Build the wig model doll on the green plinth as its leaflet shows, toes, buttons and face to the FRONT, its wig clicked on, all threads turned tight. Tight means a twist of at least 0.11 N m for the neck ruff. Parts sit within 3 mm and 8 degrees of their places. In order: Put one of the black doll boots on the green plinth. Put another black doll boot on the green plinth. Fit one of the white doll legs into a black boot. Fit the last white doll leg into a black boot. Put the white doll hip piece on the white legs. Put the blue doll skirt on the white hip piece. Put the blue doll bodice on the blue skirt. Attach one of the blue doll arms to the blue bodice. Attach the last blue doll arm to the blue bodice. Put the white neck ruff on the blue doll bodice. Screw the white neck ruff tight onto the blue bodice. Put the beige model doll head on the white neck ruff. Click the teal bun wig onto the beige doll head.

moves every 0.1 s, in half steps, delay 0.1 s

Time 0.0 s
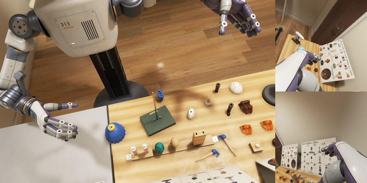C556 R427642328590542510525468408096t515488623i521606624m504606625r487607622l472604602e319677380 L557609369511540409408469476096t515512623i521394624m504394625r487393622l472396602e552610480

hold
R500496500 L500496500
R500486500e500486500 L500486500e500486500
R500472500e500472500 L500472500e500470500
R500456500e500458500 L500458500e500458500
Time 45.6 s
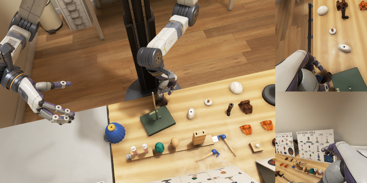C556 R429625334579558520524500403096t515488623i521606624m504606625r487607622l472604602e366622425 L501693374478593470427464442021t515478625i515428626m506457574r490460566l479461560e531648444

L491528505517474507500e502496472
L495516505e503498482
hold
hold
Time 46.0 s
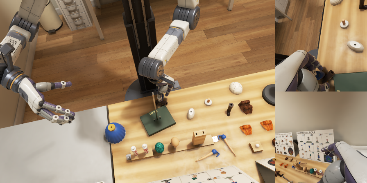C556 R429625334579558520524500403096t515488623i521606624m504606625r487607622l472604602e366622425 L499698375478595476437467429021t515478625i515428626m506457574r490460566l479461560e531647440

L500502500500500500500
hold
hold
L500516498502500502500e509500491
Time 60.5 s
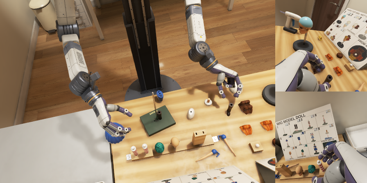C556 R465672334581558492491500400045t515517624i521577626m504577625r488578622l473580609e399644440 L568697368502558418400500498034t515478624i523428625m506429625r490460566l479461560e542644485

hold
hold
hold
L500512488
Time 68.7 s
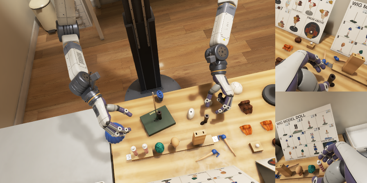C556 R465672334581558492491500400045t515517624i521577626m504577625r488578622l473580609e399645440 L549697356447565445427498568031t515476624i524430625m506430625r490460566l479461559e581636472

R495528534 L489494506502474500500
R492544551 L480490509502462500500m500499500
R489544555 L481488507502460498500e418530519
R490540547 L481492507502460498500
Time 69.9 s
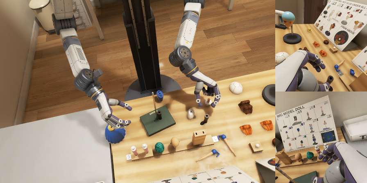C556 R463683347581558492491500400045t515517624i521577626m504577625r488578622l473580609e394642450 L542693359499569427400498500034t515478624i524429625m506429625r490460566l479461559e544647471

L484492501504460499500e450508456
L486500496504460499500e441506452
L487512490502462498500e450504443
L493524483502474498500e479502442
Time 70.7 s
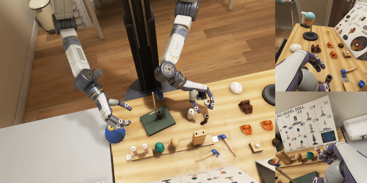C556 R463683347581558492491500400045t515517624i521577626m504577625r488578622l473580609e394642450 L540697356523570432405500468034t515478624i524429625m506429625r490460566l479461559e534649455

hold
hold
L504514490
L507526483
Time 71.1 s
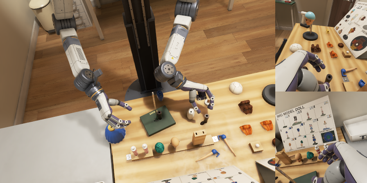C556 R463683347581558492491500400045t515517624i521577626m504577625r488578622l473580609e394642450 L540697356523570432405500468034t515478624i524429625m506429625r490460566l479461559e534649455

L507532479
L505530481
L503526482e506500477
L504522486e512500476
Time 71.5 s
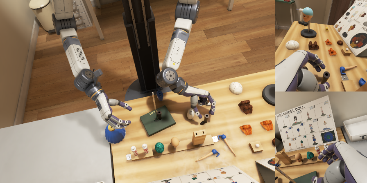C556 R463683347581558492491500400045t515517624i521577626m504577625r488578622l473580609e394642450 L541703352523570432405500468034t515478624i524429625m506429625r490460566l479461559e533649450

L503514492
hold
hold
R500500500
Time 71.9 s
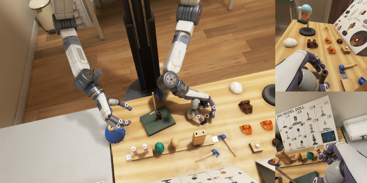C556 R463683347581558492491500400045t515517624i521577626m504577625r488578622l473580609e394642450 L541705351523570432405500468034t515478624i524429625m506429625r490460566l479461559e535648448

Lt500495500i500505500m500504500
hold
Li500505500m500505500
Lt500496500i500505500m500505500
Li500505500m500505500
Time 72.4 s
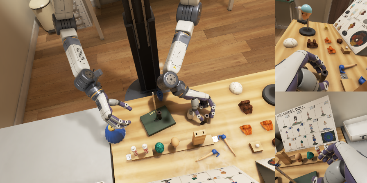C556 R463683347581558492491500400045t515517624i521577626m504577625r488578622l473580609e395642450 L541705351523570432405500468024t515473624i524434625m506434625r490460566l479461559e535648448

Lt500497500i500505500m500505500
Lt499496500i500505500m500505500
Li500505500m500505500
Lt500499500i500506500m500505500
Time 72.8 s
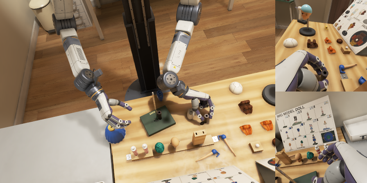C556 R463683347581558492491500400045t515517624i521577626m504577625r488578622l473580609e395642450 L541705351523570432405500468015t515470624i524440626m506440625r490460566l479461559e535648448

Lt500499500i499502500m500501500
Lt501493499i499503499m500501499r500500499
Lt501488497i499504498m499502498r500500497l500500497
Lt501487496i499505498m499504498l501500497
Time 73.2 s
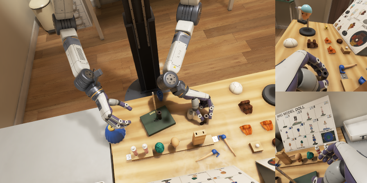C556 R463683347581558492491500400045t515517624i521577626m504577625r488578622l473580609e395642450 L541705351523570432405500468013t515469625i524442626m507441625r490460565l479461559e535648448

Li499506497r500500497
L500492500t501488497i498508498m500506498r500500497l501499498
L500480500i498508498l500500498
L500470500r500500497l500500498
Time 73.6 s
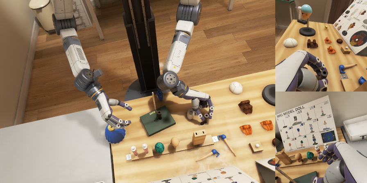C556 R463683347581558492491500400045t515517624i521577626m504577625r488578622l473580609e395642450 L541704351523570432405500469011t515468624i524442626m506442625r490460561l479460556e535649448

L500468500l500500498
L502476500r500499497l500499498
hold
hold
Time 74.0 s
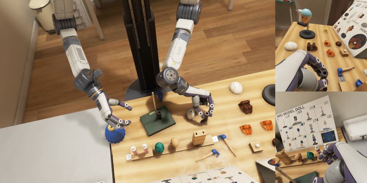C556 R463683347581558492491500400045t515517624i521577626m504577625r488578622l473580609e395642450 L541699351523570432405500469011t515468625i524442626m506442625r490459558l479460553e535649450

Lt501487496r499499498l500499498
hold
L500494500500504500500
L506474501500514500500t500489497i499506498m500504499r500498499
L512450502500526500500t500490497
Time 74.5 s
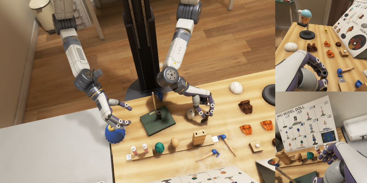C556 R463683347581558492491500400045t515517624i521577626m504577625r488578622l473580609e395642450 L542698351522570432405500470011t515468625i524442626m506442625r490458556l478459551e537649451

L512432502500534500500t501491497r500499500
L506422501502540500500e575494540
L494422499502544500500t501491498i499505498e585490526
L483424495500544500500e580488517
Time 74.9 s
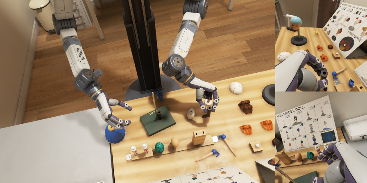C556 R463683347581558492491500400045t515517624i521577626m504577625r488578622l473580609e394642450 L543685351506571430400500492012t514469624i524442626m506442626r490457556l478459551e550648458

L469432493500544500500t501491498m500503498l500500501e563488510
L457434491500544500500e548490502
L443436489500544500500e538490490
L435440486500542500500r500500501e529492480
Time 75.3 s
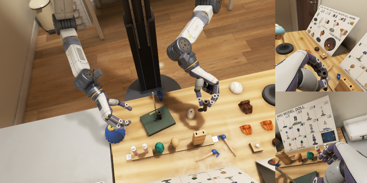C556 R463683347581558492491500400045t515517624i521577626m504577625r488578622l473580609e394642450 L535672350485571431402500521012t514469625i524442626m506442625r490457556l478459551e560646459

L430442483500542500500e525492474
Re507502505 L430444483500544500500e522494467
L428442482500544500500e522492461
L430444485500544500500e519492455
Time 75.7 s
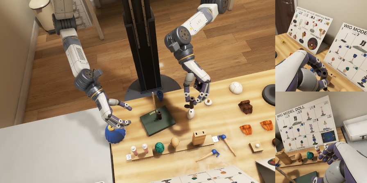C556 R463683347581558492491500400045t515517624i521577626m504577625r488578622l473580609e395642450 L521661347467571438412501548012t514469625i524442626m506442625r490457557l478459552e564645453

L430442483500544500500e516490448
L428444482500544500500e515488442
L428442482500544500500e512484435
L427448486500544500500e512482435
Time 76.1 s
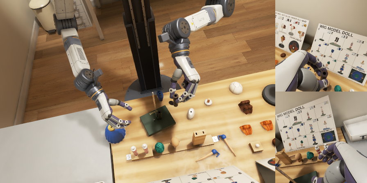C556 R463683347581558492491500400045t515517624i521577626m504577625r488578622l473580609e395642450 L507650344451571450429501571012t514469625i524442626m506442625r490457557l478459552e567643442

L434460493500544500500
L442480505500542500500
L452502519500542500500
L459518530502542500500
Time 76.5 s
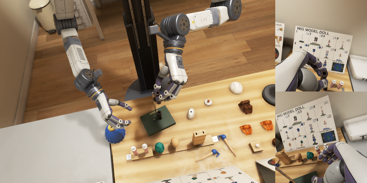C556 R463683347581558492491500400045t515517624i521577626m504577625r488578622l473580609e395642450 L494643344439572466452501588012t514469625i524442626m506442625r490457557l478459552e570639434

L464534535502542500500
L468548533500538500500
L478568523500526500500e524492512
L490580511e509500520
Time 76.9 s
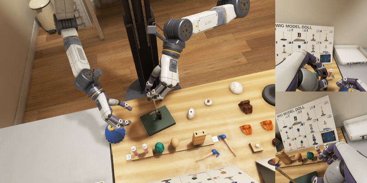C556 R463683347581558492491500400045t515517624i521577626m504577625r488578622l473580609e395642450 L487650350433572483477501597012t514469625i524442626m506442625r490457557l478459552e576637435

L500588502
L500588500
L500586500
L500586500
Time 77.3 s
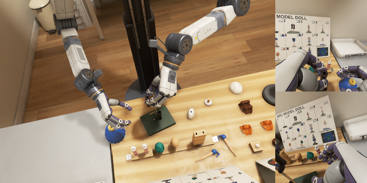C556 R463683347581558492491500400045t515517624i521577626m504577625r488578622l473580609e395642450 L486667351432572486480500598012t514469625i524442626m506442625r490457557l478459552e574639440

L502586500
L502586500e482512513
L502584500e482510511
L504576503e480510509
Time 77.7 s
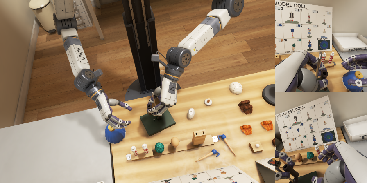C556 R463683347581558492491500400045t515517624i521577626m504577625r488578622l473580609e395642450 L486683351432572486480500598012t514469625i524442626m506442625r490457557l478459552e571641442

L507562505
L511544506
L510524504
hold
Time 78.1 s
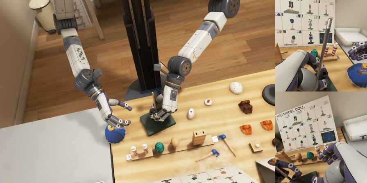C556 R463683347581558492491500400045t515517624i521577626m504577625r488578622l473580609e395642450 L488694352432572485480501598012t514469625i524442626m506442625r490457557l478459552e569642444

hold
hold
L500500500502500498500
L502504498509498495500t502491498i500504499
L502508498509498495500
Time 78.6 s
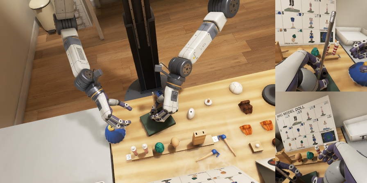C556 R463683347581558492491500400045t515517624i521577626m504577625r488578622l473580609e395642450 L488695352433573486479500598012t514469625i524442626m506442625r490457557l478459552e569642443

L502510498507500497500
L500512502
L500512500
L500512500
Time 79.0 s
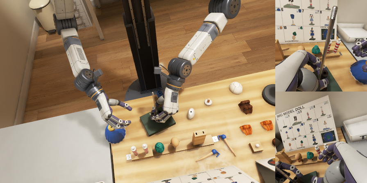C556 R463683347581558492491500400045t515517624i521577626m504577625r488578622l473580609e395642450 L488697352434574489479496598012t515468625i525442626m507442625r490457557l478459552e569642442

L500512500
L500512500
L500512500
L500510500
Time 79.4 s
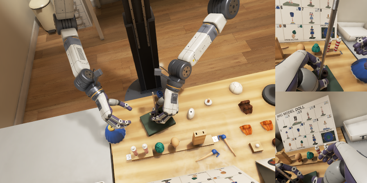C556 R463683347581558492491500400045t515517624i521577626m504577625r488578622l473580609e395642450 L488699352434574489479496598012t515468625i525442626m507442625r490457557l478459552e568642442

hold
hold
hold
Lt501496499i499502499m500502499
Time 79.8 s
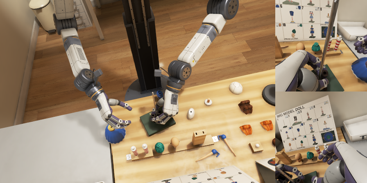C556 R463683347581558492491500400045t515517624i521577626m504577625r488578622l473580609e395642450 L488700352434574489479496598012t515468625i525442626m507442625r490457557l478459552e567642442

Lt500501500i500501500m500501500
Lt500502500i500498500m500498500
Lt500504500i500496500m500495500
Lt500509500i501487500m500488500r500500502l500500501
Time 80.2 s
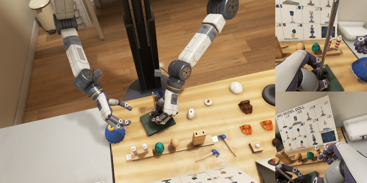C556 R463683347581558492491500400045t515517624i521577626m504577625r488578622l473580609e395642450 L488700352434574489479496598015t515471625i525440626m507440625r490457557l478459552e567642442

Lt500507500i499489500m500490500r500502504l501502503
Lt500503499i499494499m500494500r500500504l500501502
Lr500502505l501502503
Lt500499500r500501504l501502503
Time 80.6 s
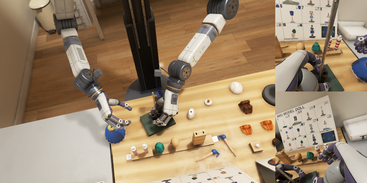C556 R463683347581558492491500400045t515517624i521577626m504577625r488578622l473580609e395642450 L488700352434574489479496598032t515477624i524430625m507430625r490458561l478460554e567642442

Lr500502503
L500492500r500500502l500500502
L500476500r500500502
L500460500l500500501
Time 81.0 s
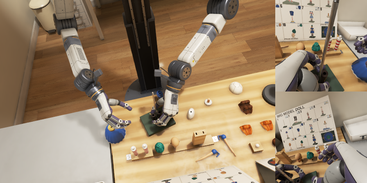C556 R463683347581558492491500400045t515517624i521577626m504577625r488578622l473580609e395642450 L488699352434574489479496598032t515477625i524430625m507430625r490460565l479462558e568642442

L500452500l500500501
L500456500e519492495
L500466498l500499501e515492492
L500478500e511494496
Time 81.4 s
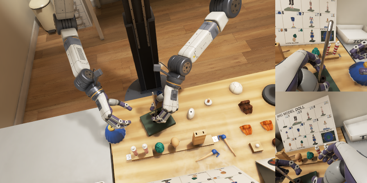C556 R463683347581558492491500400045t515517624i521577626m504577625r488578622l473580609e395642450 L488691352434575489479496598032t515476625i524430625m507430625r490459566l478462559e571641442

Le504498499
hold
L500500500
hold
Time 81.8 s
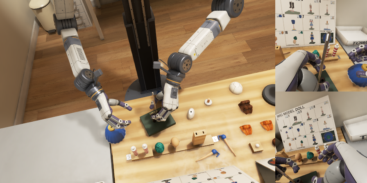C556 R463683347581558492491500400045t515517624i521577626m504577625r488578622l473580609e395642450 L488689352434574489479496598032t515476625i524430625m507430625r490459566l478461559e572641441

hold
Rt500497501i500504501m500501501r500499500
Rt500488501i501513501m500509501r500485494l501493500
Rt500479500i502523500m501519501r501467476l504472491
Rt500476498i502522498m502524499r502466456l507460470
Rt500483497m502519498r499481455l505470455
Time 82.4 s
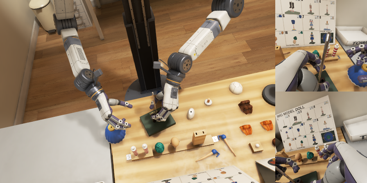C556 R463683347581558492491500400087t515496625i523600626m505596627r489544595l477549597e395642450 L488689352434574489479496598032t515476625i524430625m507430625r490459566l478461559e572641441

Ri501506498r501496472
Ri501504499l500500482
Rm500501500r501501497l500502495
Rr501500498l500501497
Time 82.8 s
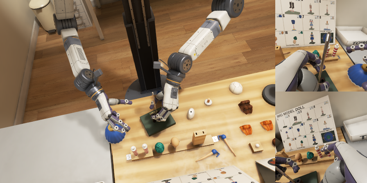C556 R463683347581558492491500400096t515488623i524605624m506606625r490540567l478539561e395642450 L488689352434574489479496598032t515476625i524430625m507430625r490459566l478461559e572641441

hold
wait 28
R493504481500500498500t500516502i500488501m500490500 L521494507497496504500
R487508457500498498500t500518502i500485501m500487500 L546486516497492508500
R479512432500496498500t500515501i500487500m500487500 L574480520494488511500
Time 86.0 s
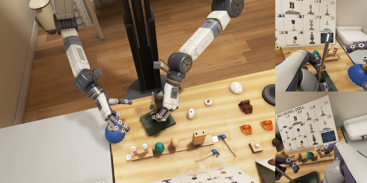C556 R462683345582557492491500400087t515496624i524598626m506600625r490540566l478539560e394642446 L490688353433573487478497597032t515476625i524430625m507430625r490459566l478461559e574640445

R475514417501494496500t500512500i500489500m500487500 L587472514494486515500
R469516404501492496500t500513500i500488500m500488500 L597470499491482517500e553474551
R469518402499492496500t500515500i500488500m500488500 L595466479491482517500
R480526410498494498500i500488500m500488500 L584468459491482517500
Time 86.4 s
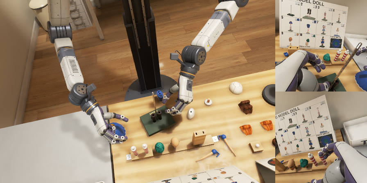C556 R458686329583555496495500400053t515514625i524582625m506583625r490540566l478539560e393641428 L507683354429566477468499595032t515476625i524430625m507430625r490459566l478461559e584636454

R496534426500496498500t500502500i500495500m500490500 L569472446492486515500
R512536453t500502500i500495500m500495500 L550480451494488511500
R519530481i500498500m500499500 L532486465495492507500
R516520499t501515497i499492499m500495499r500500498l501501498 L513492484
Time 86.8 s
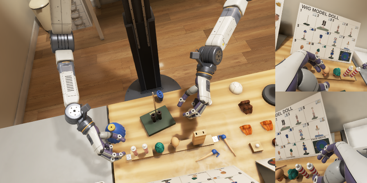C556 R457692316584554499498500400037t515521625i524573625m506573625r490540566l478539560e401642417 L519678345426558467460500592032t515476625i524430625m507430625r490459566l478461559e586634453

Rt501506498i500497499m500497499r499500500l501500499
Rt500497500i500501500m500500501
Rm500502501r500500501l500500501
L500502498
